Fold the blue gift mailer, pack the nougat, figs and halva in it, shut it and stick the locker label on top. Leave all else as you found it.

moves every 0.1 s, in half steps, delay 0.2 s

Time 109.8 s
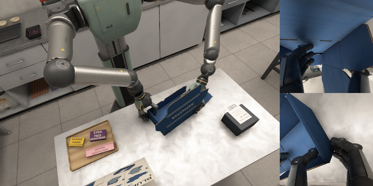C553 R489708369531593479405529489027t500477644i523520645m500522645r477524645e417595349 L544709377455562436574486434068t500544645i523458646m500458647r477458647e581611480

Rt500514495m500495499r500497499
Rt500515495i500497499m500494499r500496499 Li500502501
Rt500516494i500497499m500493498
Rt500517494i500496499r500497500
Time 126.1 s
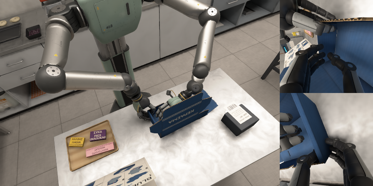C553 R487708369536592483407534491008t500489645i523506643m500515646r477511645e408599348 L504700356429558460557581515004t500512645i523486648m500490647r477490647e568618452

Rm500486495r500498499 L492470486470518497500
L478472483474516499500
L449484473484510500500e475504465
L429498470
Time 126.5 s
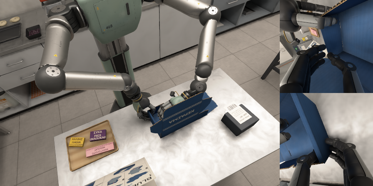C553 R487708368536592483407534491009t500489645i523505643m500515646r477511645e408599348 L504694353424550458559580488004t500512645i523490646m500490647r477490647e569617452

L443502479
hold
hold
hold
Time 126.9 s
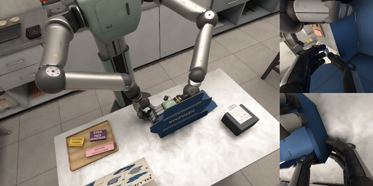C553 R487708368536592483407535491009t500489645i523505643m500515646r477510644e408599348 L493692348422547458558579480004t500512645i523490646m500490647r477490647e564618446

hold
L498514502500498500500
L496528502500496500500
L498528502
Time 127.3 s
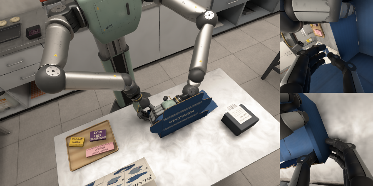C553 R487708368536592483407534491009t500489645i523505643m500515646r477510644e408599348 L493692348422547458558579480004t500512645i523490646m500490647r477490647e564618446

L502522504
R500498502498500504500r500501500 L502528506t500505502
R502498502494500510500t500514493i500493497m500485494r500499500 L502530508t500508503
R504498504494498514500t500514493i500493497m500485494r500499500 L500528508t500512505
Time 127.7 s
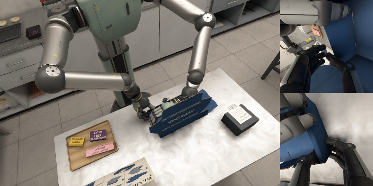C553 R487708368536592482407535491008t500489645i523505643m500515646r477510644e408599348 L493696347423546456559579481000t500506642i523490646m500490647r477490647e563621446

R504498504494500514500t500516492i500492496m500484493r500497500 Lt500515506
R504498502494500514500t500518491i500491496m500482493 Lt500519508
R502498502494500514500t500518490i500490495m500482492r500497499 Lt500521508
R502498502494500508500t500518490i500489495r500497499 Lt500524509
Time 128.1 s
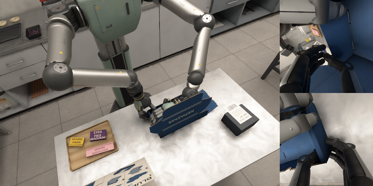C553 R487708368527594479404526490006t500490645i523505643m500514646r477509644e416598349 L494697347423546456559578480000t500500640i523490646m500487647r477490647e562622446

Rm500482492 Lt500526509
Rr500498500 L496524508t500528509
Lt500530509
Lt500532509
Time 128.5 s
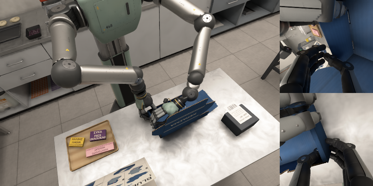C553 R487708369521595476402519489005t500491644i523505643m500514646r477508644e422597351 L494697347423546456559578480000t500502641i523490646m500488647r477490647e562622446

Rt500516492i500490495m500485493r500499500 Lt500533508
Rt500513494i500492496m500486494r500501501 Lt500534508
Rt500511495m500487495r500503501 Lt500536508
Rt500509496r500504502 Lt500536508
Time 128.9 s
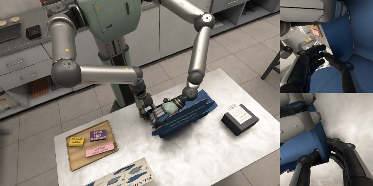C553 R487708369521595476402519489005t500491644i523505643m500514646r477508644e422597351 L493697347423546456559578480000t500504642i523490646m500488647r477490647e562621446

Rt500509496i500493497r500505502 Lt500537508
Rt500508496 Lt500538507
Rt500508497i500494497m500488495r500502501 Lt500538507
Rt500507497m500489496
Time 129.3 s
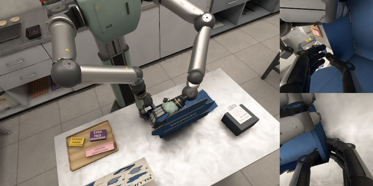C553 R487708369521595475402519489006t500490645i523505643m500514646r477510645e422597351 L493696348423546456559578480000t500506643i523490646m500489647r477490647e562621446

Ri500495498m500490496 Lt500537506
Lt500537506
Lt500538506
Rt500507497
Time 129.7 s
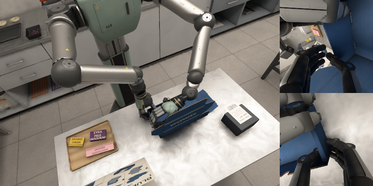C553 R487708369521595475402519489006t500490645i523505643m500514646r477512646e422597351 L493696348423546456559578480001t500508644i523490646m500490647r477490647e562621446

Rt500509496i500494497m500489496r500498499 L500532504
Rt500516492i500490495m500485494r500494498 L502524504t500538506
Rt500520490i500489494m500483493r500492497 L502516504
R498496500i500488495 L502516504
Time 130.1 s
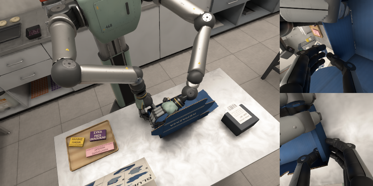C553 R487708369521595475402519489006t500490645i523505643m500513646r477512646e422597351 L493696348423547456559578480002t500510644i523490646m500490647r477490647e562621446

R496496498t500520489i500489495r500494498 L502520502
R494498498t500515493i500492497m500487495r500497500 Lt500531504
R494498498t500514494m500488495r500498500 Lt500529504
Lt500528504
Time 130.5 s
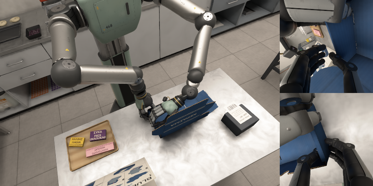C553 R487708369521595476402519489005t500490645i523504643m500512646r477510645e422597351 L493694348423547456559578480009t500516646i523490646m500490647r477490647e563620446

Rt500517492i500492496m500486494r500496498 Lt500526503
R498502500t500516492i500493496m500487494r500497498 Lt500525503
R498508500t500517491i500492495r500496498 Lt500523503
R498510500t500515493i500493497m500488495r500498499 L506530502t500523503
R498514500t500517492i500493497m500487495r500496499 L504534502t500522503
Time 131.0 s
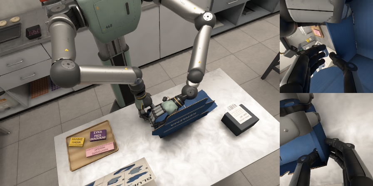C553 R487709368521595475403519489005t500489646i523504643m500512646r477510646e421597351 L493694348423546456559579480009t500516646i523490646m500490647r477490647e563620446

R498514500t500519490i500492496m500486494r500495498 L504538502t500521504
Rt500521489i500491496m500485494r500494498 L504540502t500521504
hold
hold
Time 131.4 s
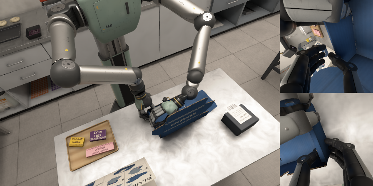C553 R487709368522594475403519489005t500489645i523504643m500512645r477510645e421598351 L493695348423546456559578480006t500513645i523490646m500490647r477490647e562621446

Lt500526506
hold
Lt500527507
Lt500528507
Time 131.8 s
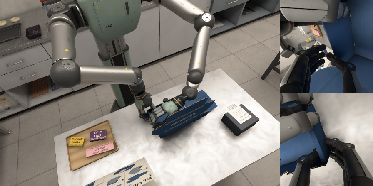C553 R487709368522594475403519489005t500489645i523503642m500512645r477510645e421598351 L493696348423546456559578480002t500509643i523490646m500490647r477490647e562621446

R498512500t500516493i500493497m500489496r500495499
R498506500t500506498i500498499m500496499r500499500 Lt500529507
R498500500t500499500i500501500m500501500r500501500 Lt500529506
hold
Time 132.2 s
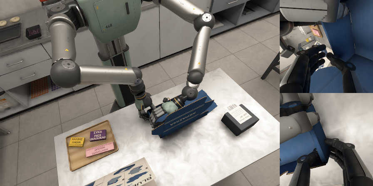C553 R487709368522594475403519489005t500489645i523503642m500512645r477510645e421598351 L493696348423546456559578480002t500509644i523490646m500490647r477490647e562621446

R500500500t500500499i500501500m500501500r500502500 Lt500530506
Rt500500499i500501500m500501500r500502500
Rt500498499i500503500m500503500r500504500
Rt500491499i500509501m500508500r500508500 Lt500531506
Rt500488499i500515503m500511500r500510501
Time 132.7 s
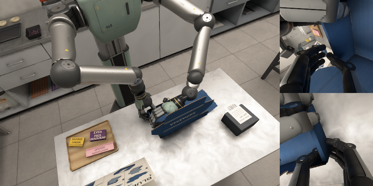C553 R487709368521595475403519489010t500487645i523506643m500514646r477512645e421598351 L493696348423546456559578480002t500509644i523490646m500490647r477490647e562621446

Rt500491500i500512503m500508501
R498492498502500500500t500498500i500506502m500501501r500502501 Lt500532506
R496456498506500492500t500498500i500504501m500501500r500503500
R492418496510500484500t500498500i500504501m500501500r500502500e431450482
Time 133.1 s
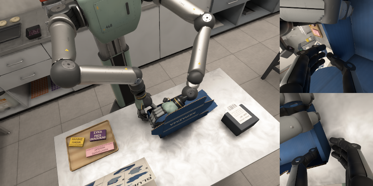C553 R487709369521595476403519489028t500478645i523518645m500524646r477521646e421598351 L493696348423546456559578480002t500509644i523490646m500490647r477490647e562621446

R482414490513504480500t500497500e408450484
R470432485518510482500m500501500 Lt500533505
R455464477526514483500t500497500i500503500r500502500
R445486471530518485500m500501500
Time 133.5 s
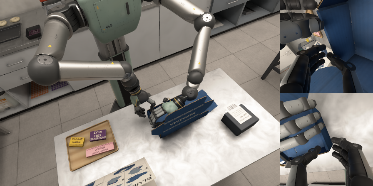C553 R484693368532593482405531493030t500476645i523522646m500524646r477523646e408589348 L493696348423546456559578480003t500510644i523490646m500490647r477490647e562621446

R443500471532520487500t500497500i500504500m500502500r500503500
R451504473532522489500t500498500i500502500
R467508475532522489500t500497500i500503500m500503500r500503500
R483512478530520489500t500498500m500502500
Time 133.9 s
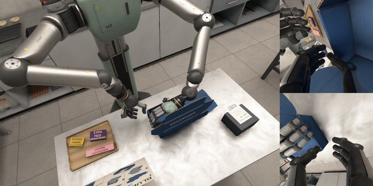C553 R474690362540592497409540513034t500473645i523525647m500525646r477525646e382590348 L493696348423546456559578480004t500511644i523490646m500490647r477490647e562621446

R495518480530520489500t500497500i500503500m500503500r500503500
R504520484532522487500t500498500i500502500m500501500
R508520486532522487500t500497500i500503500m500503500r500503500
R508520486530520489500t500498500i500502500m500501500r500502500
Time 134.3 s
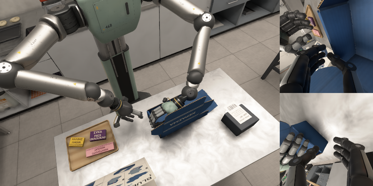C553 R471692358548587511416541536039t500471645i523528647m500528646r477528646e370594351 L493696348423546456559578480004t500511644i523490646m500490647r477490647e562621446

R510522486530520489500t500497500i500503500m500503500r500503500
R510522486530522487500t500498500i500501500r500501500e494526504 Lt500532506
R510522486530522487500t500496500i500503500m500504500r500503500e496524504
R510522486530522487500t500498500i500501500m500502500r500501500
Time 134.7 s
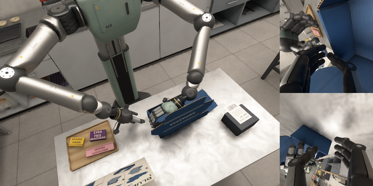C553 R473696355557579522427537557044t500468645i523530647m500530646r477530646e367600353 L493696348423546456559578480003t500511644i523490646m500490647r477490647e562621446

R514520486532522487500t500496500i500504500m500504500r500504500
R516520486530520489500t500498500i500502500m500501500r500502500
R522520483530520489500t500495500i500505500m500504500r500505500
R528518483530522487500t500498500i500502500m500501500r500502500
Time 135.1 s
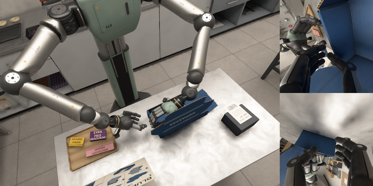C553 R475700353568568529441527576050t500466645i523533647m500533646r477533646e367606354 L493696348423546456559578480004t500511644i523490646m500490647r477490647e562621446

R530518483530522487500t500495500i500505500m500504500r500505500
R528518485528520489500t500495500i500505500m500505500r500505500
R520512489518512494500i500504500
hold
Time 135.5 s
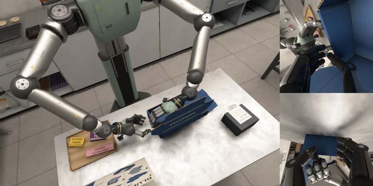C553 R481704349577555532455513588056t500462645i523536647m500536646r477536646e370615355 L493696348423546456559578480004t500511644i523490646m500490647r477490647e562621446

hold
hold
hold
hold
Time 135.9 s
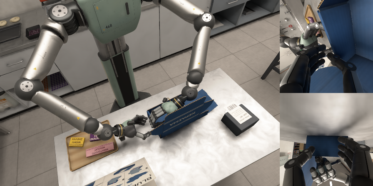C553 R483705349579552532458509590062t500459645i523539647m500539646r477540646e371618355 L493696348423546456559578480004t500511644i523490646m500490647r477490647e562621446

R502502498
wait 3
Rt500496501i500504501m500504501r500503501
Rt500480501i500519501m500519501r500518501
Rt500459494i500539496m500539496r500539496
Rt500447483i500554484m500554484r500554484
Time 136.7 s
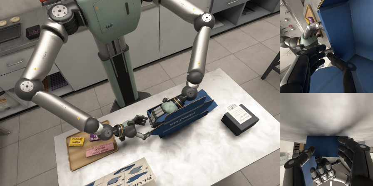C553 R483705348579552532458509590064t500458645i523540647m500540647r477540646e371618355 L493696348423546456559578480004t500511644i523490646m500490647r477490647e562621446

Rt500455480i500546481m500546481r500546481
Rr500529484
Rt500485489i500513491
Rt500491493
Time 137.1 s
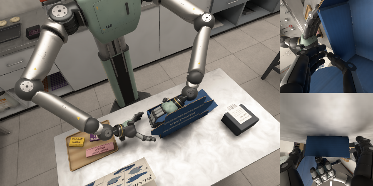C553 R483705348579552532458509590126t500413636i523590637m500590637r477590637e371618355 L493696348423546456559578480004t500511644i523490646m500490647r477490647e562621446

hold
Rm500501499
Rt500499499i500499501m500499500r500499501
Rt500506506i500492506m500493506r500493506
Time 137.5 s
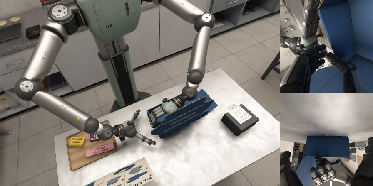C553 R483705348579552532458509590126t500400627i523602629m500602629r477602629e371618355 L493696348423546456559578480004t500511644i523490646m500490647r477490647e562621446

Rt500516514i500482513m500483513r500482513
Rt500522517i500475516m500482513r500479514
Rt500522515m500479512r500478512
Rt500516510i500486508m500485508r500485508
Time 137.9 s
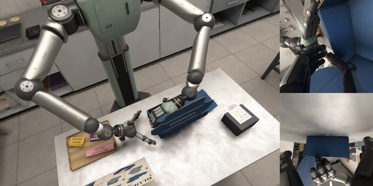C553 R483705348579552532458509590126t500405632i523592636m500593636r477592637e371618355 L493696348423546456559578480004t500511644i523490646m500490647r477490647e562621446

Ri500493503
hold
hold
Rt500505500i500496500m500495500r500496500 L504518504
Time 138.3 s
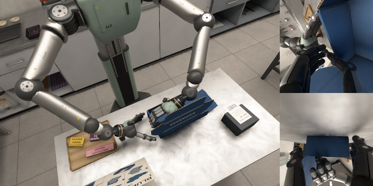C553 R483705348579552532458509590126t500422644i523575646m500575646r477575646e371618355 L493696348423546456559578480004t500511644i523490646m500490647r477490647e562621446

Rt500508500i500493500m500492500r500493500 L504500502t500531506
Rt500510500i500490500m500490500r500490500 L506472502
R498498500t500511500i500490500m500490500r500490500 L514452506t500527503i500498500m500499500r500498500
R490486504498502508500t500510500i500489500m500490500r500490500 L533458519t500517500m500498500r500497500e525468519
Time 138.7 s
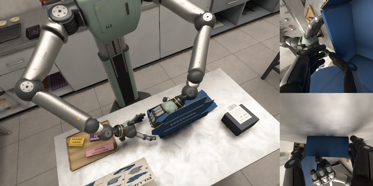C553 R483705348579552532458509590121t500429645i523569647m500568647r477569647e371618355 L493694348423547457559579481013t500520648i523490646m500490647r477490647e563621446

R480470511496502516500t500508500i500489500m500489500r500490500 L555470531498500500500t500490498i500497500m500497500
R476464511495500520500t500506500i500489500m500489500r500490500 L565480540t500480496i500496500m500496500r500496500
R474468509495500520500t500506500i500489500m500489500r500490500 L563484540500500498500t500492496i500495500m500495500r500495500
R476468507497500520500t500506499i500488500m500489499r500490499 L561486536502498496500t500488496i500495500m500495500r500495500
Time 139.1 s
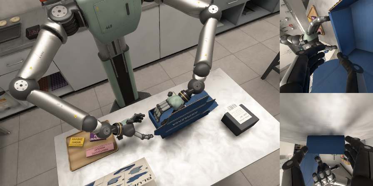C553 R480702348576558530458507591098t500440646i523556647m500556647r477556647e368614355 L502687351424547456559578481031t500536649i523488646m500488647r477488647e569614451

R476468505497500520500t500507499i500488500m500489499r500489499 L557488535502496492500t500492498i500497501m500497500r500497500
R478468505497500520500t500508499i500488500m500489500r500489500 L553492537504494486500t500495499i500495500m500495500r500495500
R482468508497500520500t500509500i500488500m500489500r500489500 L549492539504492482500
R488472508495500520500t500510500i500488500m500488500r500489500 L547492539504490482500t500504500i500494500m500494500r500494500e521466533
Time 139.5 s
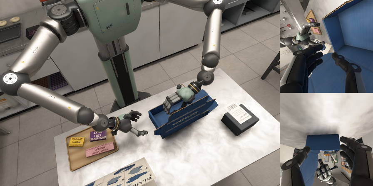C553 R475695349566570528458504591079t500446645i523542647m500543646r477544646e365606354 L515684359427551455563576484022t500522646i523483647m500483647r477483647e575610461

R492476506493500520500t500510500i500488500m500488500r500488500 L547496539502492482500t500501500i500499500m500499500r500499500e517464538
R500478506495500520500t500510500i500495500m500489500r500488500 L547498535500494484500t500503500i500497500m500497500r500497500
R506480508495500520500t500510500i500495500m500495500r500495500 L547502531498494486500t500501500i500499500m500499500r500499500
R510484508493500520500t500511500i500496500m500496500r500495500 L547508527496496488500t500504500i500496500m500496500r500496500
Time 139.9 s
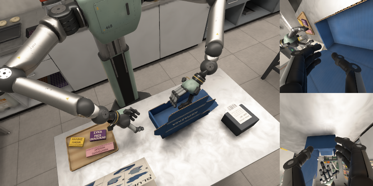C553 R472690350555580524458502591056t500456645i523529647m500530646r477532647e365600353 L525683367438561452574567489027t500523645i523478647m500479647r477479647e580602470

R512486508491500520500t500512500 L545508525492498490500t500501500i500499500m500499500r500499500
R514486508491500520500t500502500i500499500m500499500r500499500 L547508523492498490500t500504500i500497500m500496500r500496500
R518488510492500518500t500506498i500496499m500496499r500495499 L549512523490498490500t500501500i500499500m500499500r500499500
R520490509492500518500t500502500i500499500m500499500r500499500 L553514521490498490500t500504500i500496500m500496500r500496500
